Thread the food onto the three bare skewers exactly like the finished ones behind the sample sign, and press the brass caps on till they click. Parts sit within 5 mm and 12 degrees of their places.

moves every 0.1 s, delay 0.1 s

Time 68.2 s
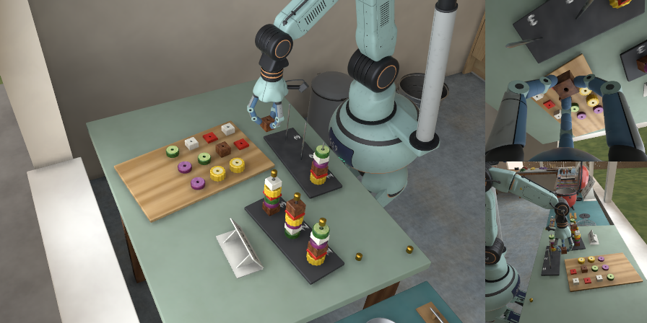C543 R522725539500600500450500413032t500476646i519511645m478513646e586626581

R525467522501505500500
R527477525501505500500i492495496
R528488526501505499500
R520500518
R511506509500501499500
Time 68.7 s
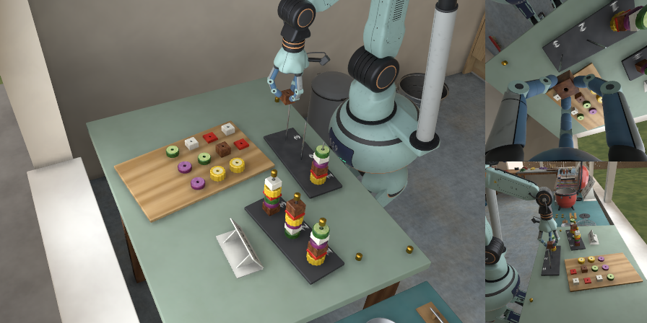C543 R535712550499600500443500418032t500476646i519511645m478513646e606624594

R504506504t500509497i494496498m510491496
Rt500507498i496498499m507492497
hold
Ri495497498
hold
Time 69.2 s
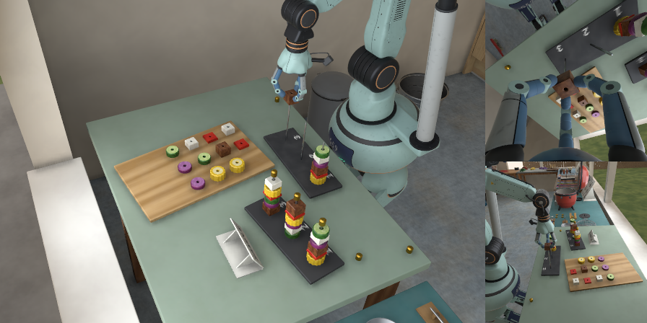C543 R538714553500600500443500418033t500475646i519511645m477513646e608624595

hold
R499501501
R498502502
R498503501
R499505500
R500508500
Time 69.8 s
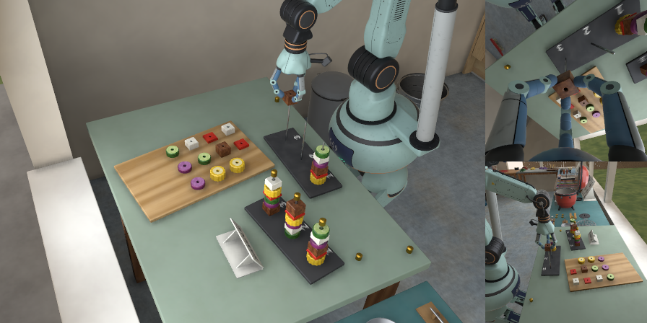C543 R537716553500600500442500418033t500475647i519511645m477512646e608624594

R500510501
R500512501
R500515500
R500526500
R501537500t500508497i496497498
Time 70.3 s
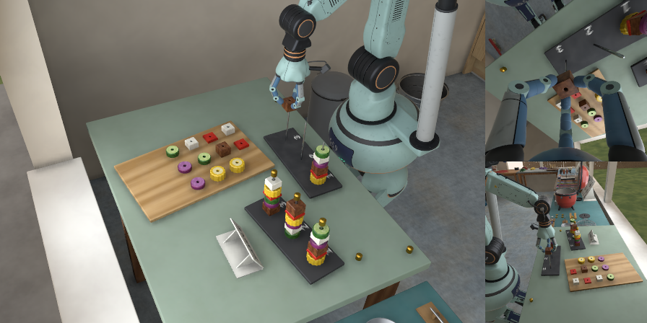C543 R537723553500600500443500418033t500475647i519511645m477512646e606624593

R501543500i496496498m509492496
R500542500t500510496i494495497m510491495
R500534500t500511496i493495497m512490495
R501524500t500511495i492495496m512490494
R501512500
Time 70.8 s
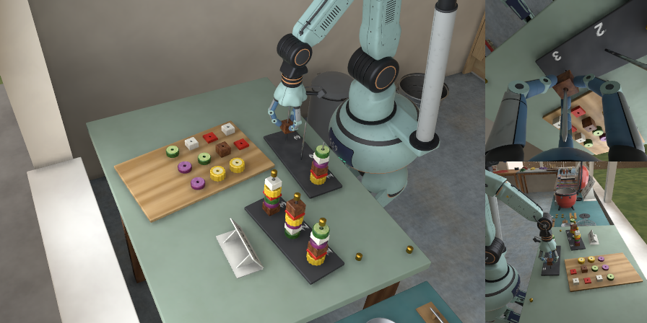C543 R537742553501600500443501418032t500475646i519511645m477512646e595624587

Rt500510496i495496497m510491495
Rt500508497i497497499m509492496
R500500500m508493496
Ri497497499
hold
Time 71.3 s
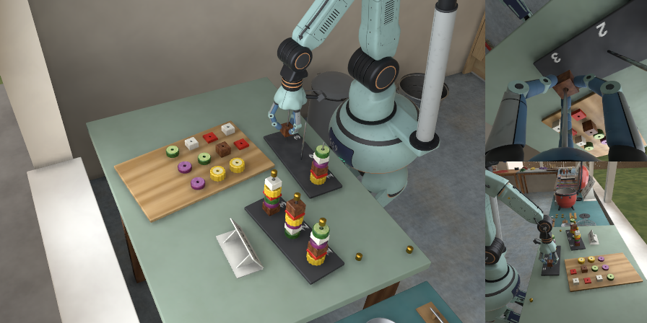C543 R537746553500600500443500418033t500476646i519511645m478513646e593625586

hold
Rt500504498i498498499m504496498
R500499500t500499500i499500500m500499500
Rt500498500i502501500m498501500
Rt500496500i504502500m497502500
Rt500490500i511506500m491505500
R500499500t500479500i519511501m482510500
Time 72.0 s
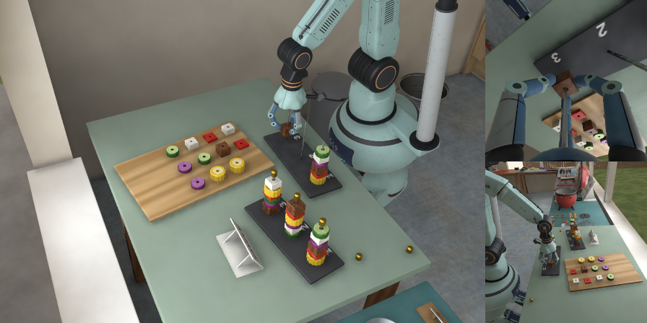C543 R538745553500600500442500418037t500473646i521512645m475514646e593625586

R498493500t500483500m486508500
R496484499t500490500
R492471497
R487461495
R477462491500501500500
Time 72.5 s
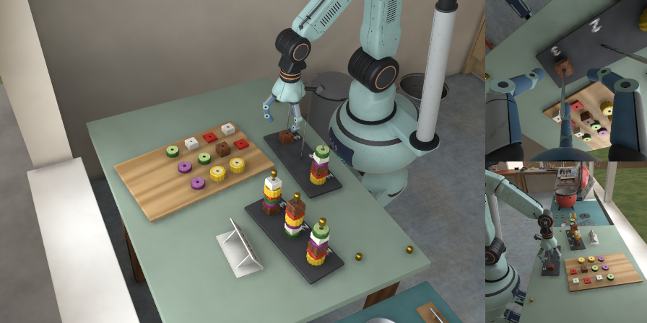C543 R535736552500600500443500418076t500454646i539522646m460523646e596624587

R467471487500503500500
R459489484501503500500
R455507483501503500500
R453516482500503500500
R454519483499503500500
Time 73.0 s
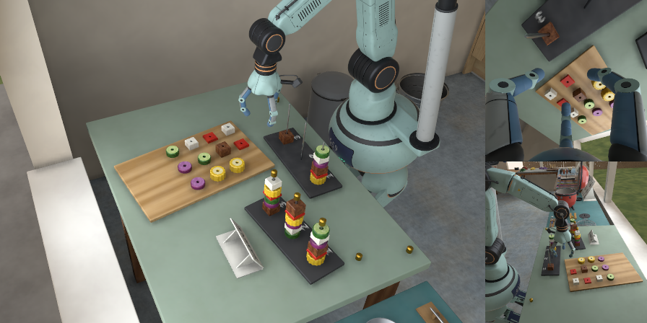C543 R515728545501600501439501421076t500454646i539523646m460523646e586626582

R456520484500503501500
R456520483500503501500
R455520482500503501500
R456520482499503501500
R457520483499502501500
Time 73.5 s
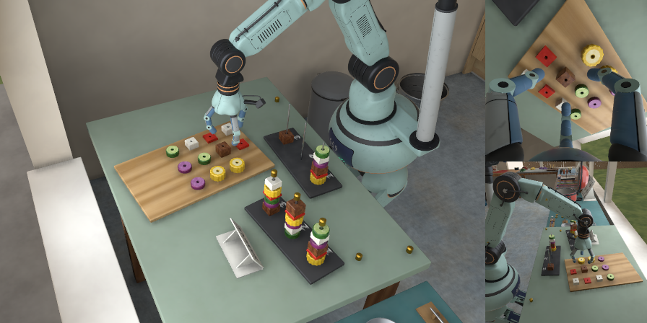C543 R491739536501600501435501424076t500454646i539523646m460523646e562637570

R459519485500502501500
R469514488500502501500
R480509492
R491504497
hold
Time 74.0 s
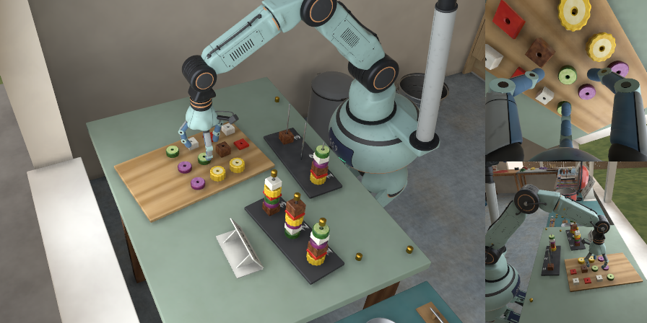C543 R474746530501600501432501426076t500454646i539523646m460523646e547650563

R500501500
hold
hold
hold
R500508499t500506500i495497500m505497500
R500516498t500512500i490494500m510494500
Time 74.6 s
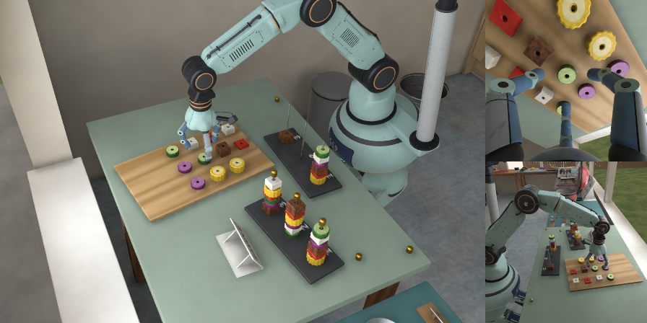C543 R474746530500600500432500426076t500454646i539522646m460523646e546650563

R500521499t500512500i490494500m510494500
R500521500t500512500i490494500m510494500
R500516500t500512500i490494500m510494500
R500509500t500512500i490494500m510494500
Rt500505500i494497500m509495500
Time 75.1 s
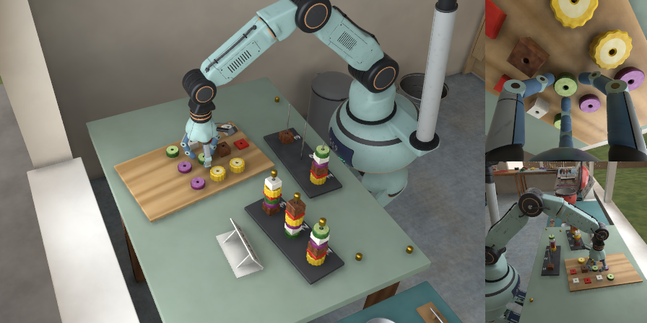C543 R474756529501600500432501426046t500470647i527515647m472516647e543653561

Rt500504500i495498500m504498500
Rt500504498i495497498m505498498
Rt500508496i490494495m509495495
R500498500t500510496i487493494m512493494
R500494500
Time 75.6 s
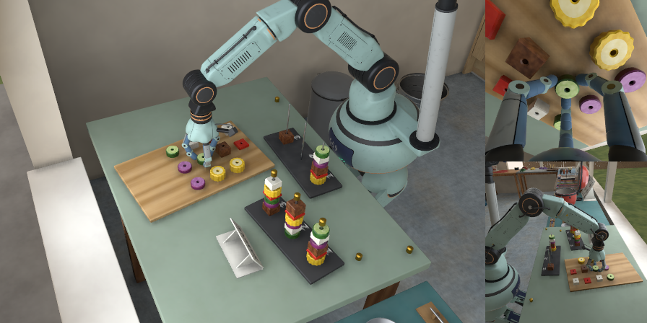C543 R474756529500600500432501426035t500476646i522513647m477513646e543654561

R500488500
R503483500i488493495m512494495
R515477500
R529473501
R539472502
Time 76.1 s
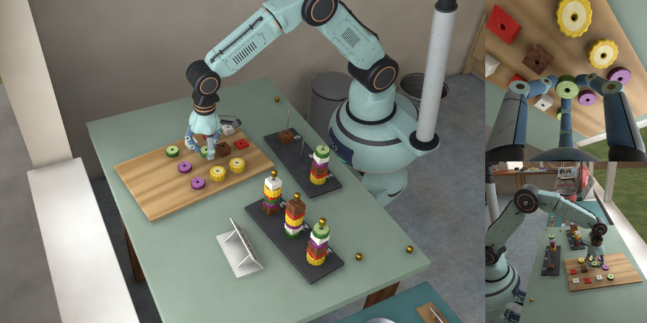C543 R476749529500600500432500426034t500477646i522513646m478513646e547649563

R544475502t500510496i487492494m513493494
R546476502
R547477503
R547477503i487492494
R548477502
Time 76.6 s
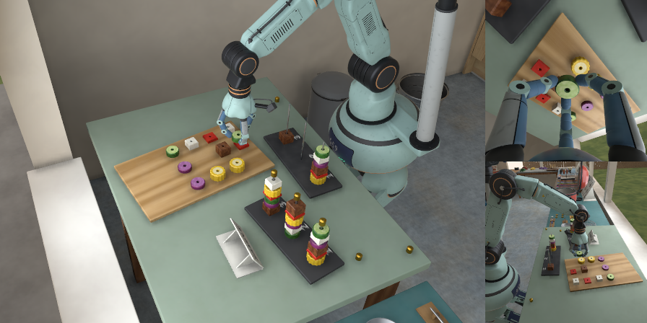C543 R503734530499600500432500426034t500477646i522513646m478513646e567635570

R547478502
R547477502
R546478502
R547480502
R547484502
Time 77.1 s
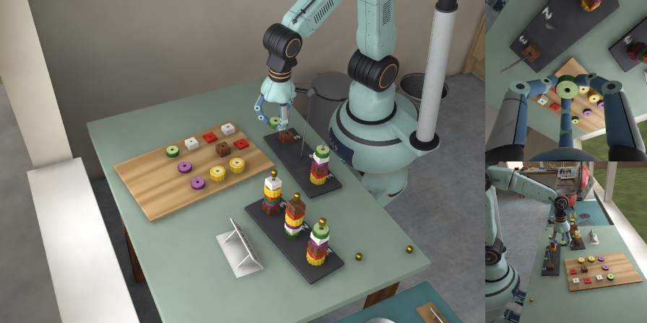C543 R528722531499600500432500426033t500477646i522512646m478513646e587626582

R545487502
R534492502
R521497501
R510499500
hold
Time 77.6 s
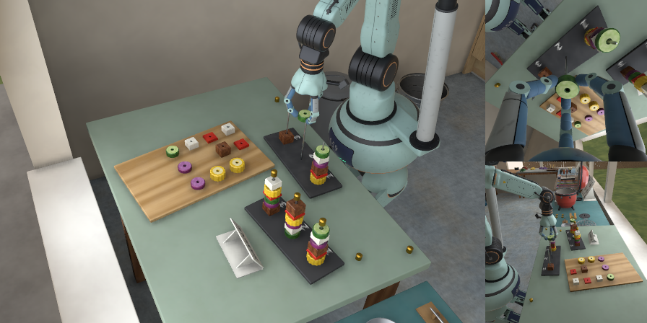C543 R547717532500600500432500426033t500477646i522512646m478513646e599624594

hold
hold
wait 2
R501505500
R502509501500500499500
R502511501
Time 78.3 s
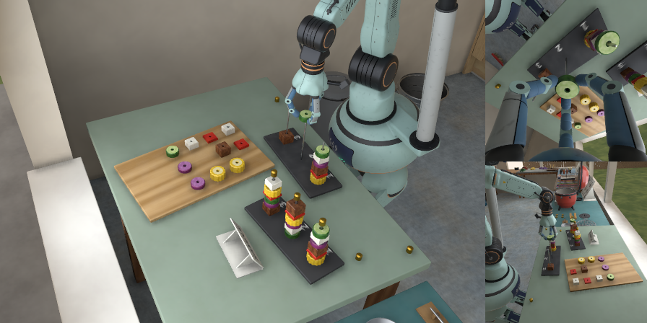C543 R547718532501600500432500426033t500477646i522512646m478513646e598624594

R501512501500500499500
R500511500
R500512500
R501522500
R501534500
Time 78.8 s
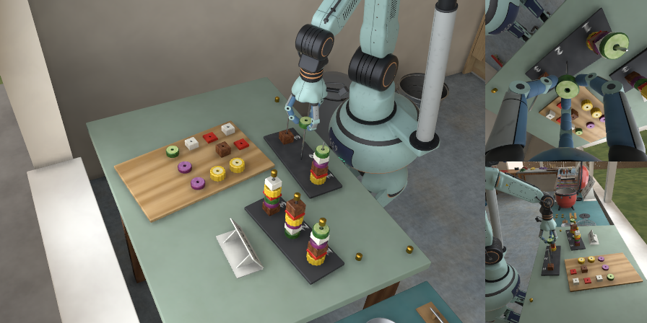C543 R547724532502600500432502426033t500477646i522512646m478513646e597624592

R500538500
R500538500
R500530500
R500521500
R500510500
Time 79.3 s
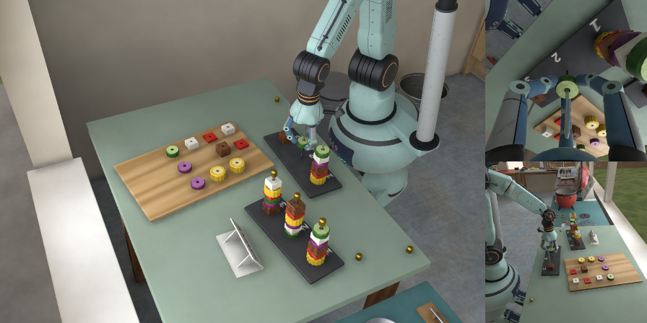C543 R548743532502600500432502426033t500477646i522512646m478513646e589625583

hold
R500500500
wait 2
Rt500505498i493495497m506497498
R500499500t500501500i499500500m501500500
Rt500498500i502501500m498501500
R500498500t500496500i503502500m497502500
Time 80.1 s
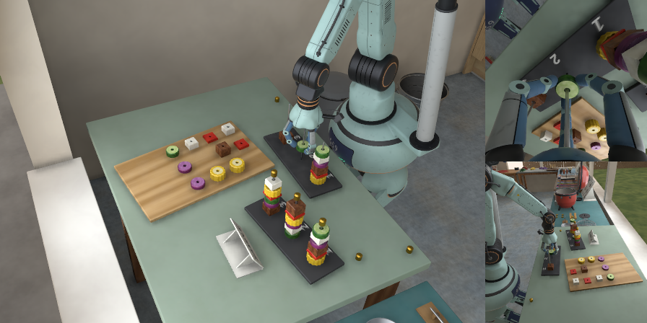C543 R548746532502600500432501426034t500476646i522512646m478513646e588626582

R500492500t500488500i509505500m491505500
R499483501t500486500i511507500m489507500
R495470503t500490500i508505500m493504500
R489459505500499500500i503502500m497502500
R482458509500498500500
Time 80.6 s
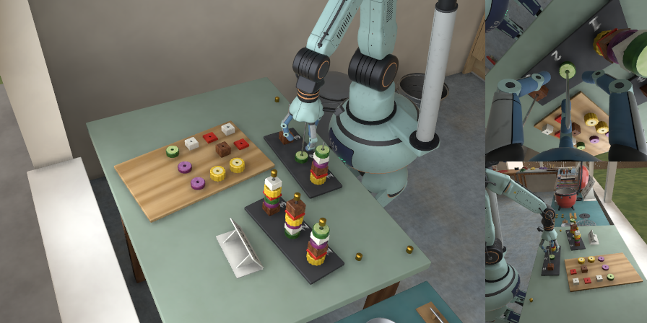C543 R547738533502600500432501426060t500462647i533519647m467519646e592625586

R473462514500497500500
R464479518501495500500
R457496521501494500500
R456512522500494501500
R456522523500493501500
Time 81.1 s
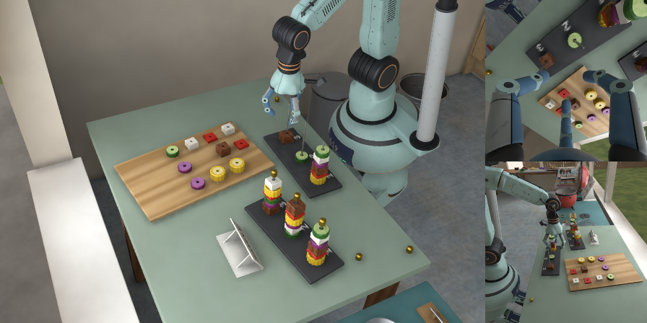C543 R531723541502600500438501422061t500462646i533519647m467519646e594624587

R459527522501494501500
R459529521501494501500
R461530520500494501500
R461531520500494501500
R462530520500495502500
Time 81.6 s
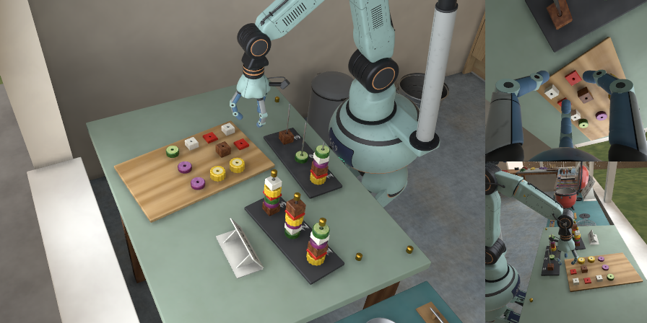C543 R510735552502600500447501415061t500462646i533519647m467519646e577629579

R465528518500495502500
R473521514
R482514509501498501500
R492507505
hold
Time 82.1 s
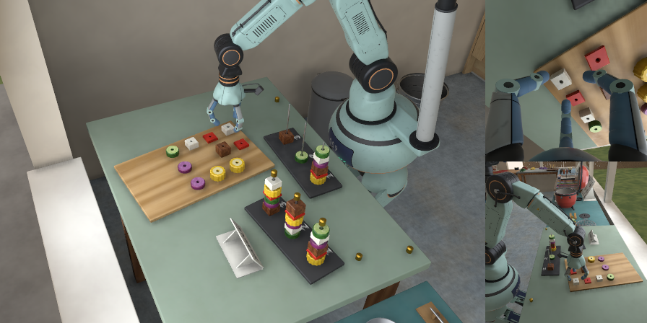C543 R492748562501600500454500411061t500462646i533519647m467519646e561636577

R500501500
hold
hold
hold
R500510502t500506500i495497500m505497500
R500519504t500512500i490494500m510494500
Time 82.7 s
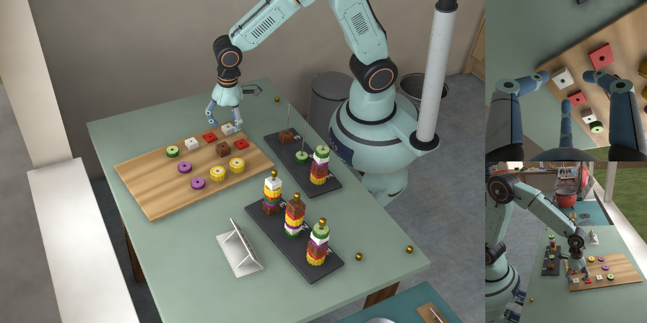C543 R492749562500600500454500411061t500462646i533519647m467519646e561636577

R500517503t500512500i490494500m510494500
R501509501t500512500i489494500m510494500
Rt500505500i495497500m505497500
Rt500504499i495497498m504497499
Rt500506497i492495496m509494496
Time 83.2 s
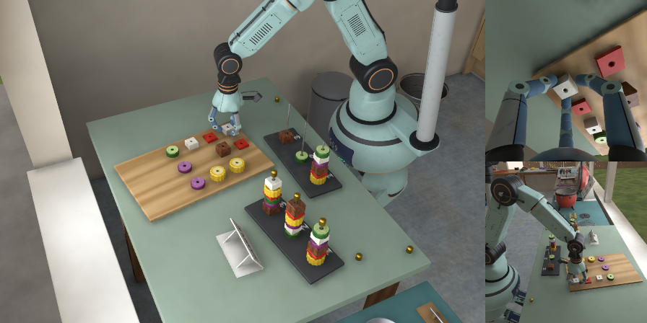C543 R492756563500600500454500411035t500475647i522513647m477513647e558638576

Rt500510495i489493494m513492493
hold
Rt500509497i492496497m511492495
R499497500t500507498i494498498m508493497
R500493500
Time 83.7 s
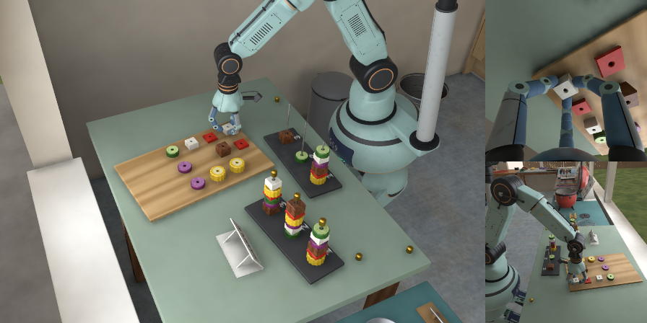C543 R492755563500600500454500411029t500477646i517509645m480513646e558638576

R502488499m508492497
R506483496
R516475491500501500500
R527467485500502500500
R534465482500503499500t500508497m510492495
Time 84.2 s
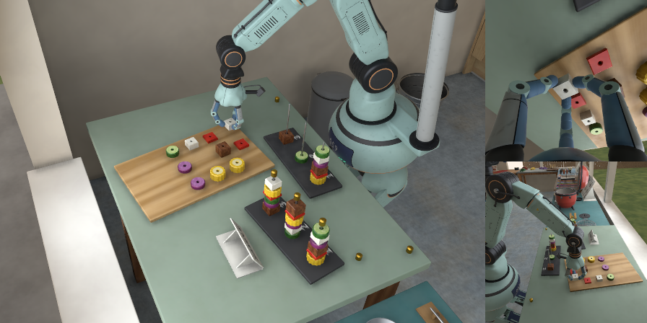C543 R495747561500600500454500411030t500477646i517510645m479513646e564634577

R537465480500503499500t500509496i493496497m511491494
R537467480500502500500t500510496i492495496m512490493
R538467479500502500500t500511496i491495496m513489494
R538468479500503499500
R540470478500503498500
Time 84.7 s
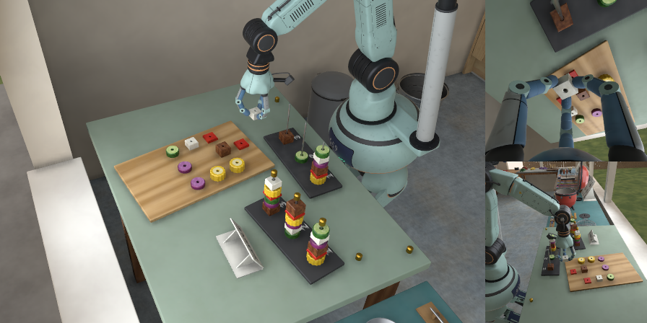C543 R512730551499600501450500413029t500477646i517510645m479513646e585626582

R542476476499503499500
R544482475499503499500
R545487476500503499500
R543492476500503499500
R533497481
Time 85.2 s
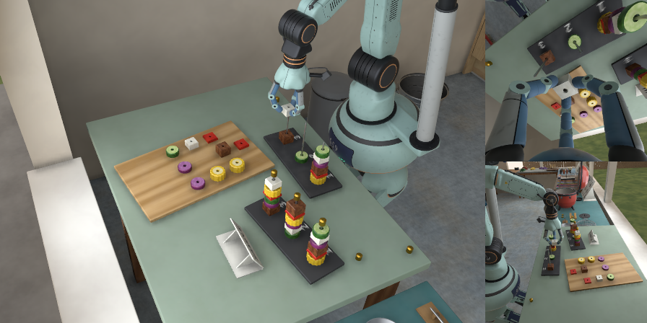C543 R538717537499600501445500417029t500477646i517510645m479513646e598624592

R520501488499501499500
R509502495
R503501498t500509497i494497498m510490495
R501500499500500499500t500507497i496499499m508491495
hold
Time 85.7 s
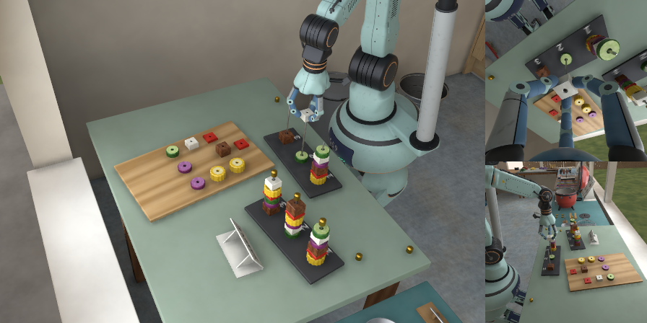C543 R548716532499600500443500418029t500477646i517510645m479513646e599624595

Rt500508497
Ri496498498
hold
hold
R499504500
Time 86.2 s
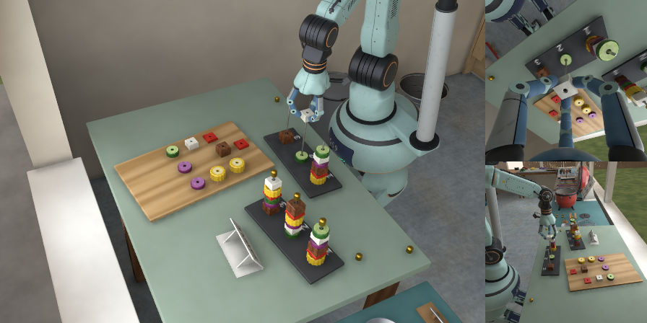C543 R548716532500600500443500418030t500476646i517510645m478512646e599624595

R499508500
R499511500
R500512500
R500512500
R500513501
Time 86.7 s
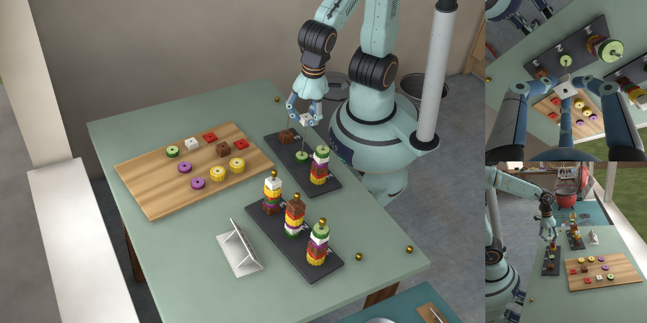C543 R547721531500600500443500418030t500476646i517510645m478512646e598624593

R500523500
R501534500i497498499
R500539500t500509497i496497499m510491495
R500539500t500510496i495496498m511490494
R500531500t500511496i493496497m512489494
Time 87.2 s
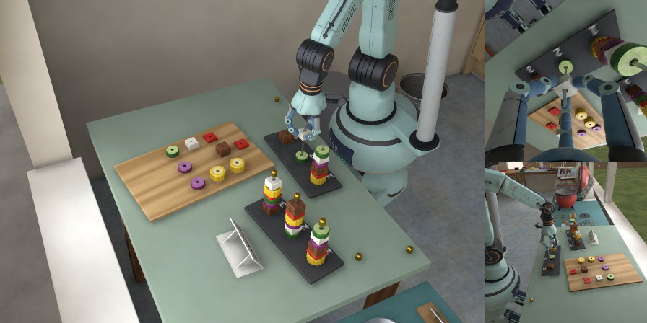C543 R548735531500600501443501418030t500476646i517510645m478512646e593625587

R501522501i492495496m513489493
R501511501
R500503500t500510496i495497498m511490495
Rt500508497i498499499m509491496
hold
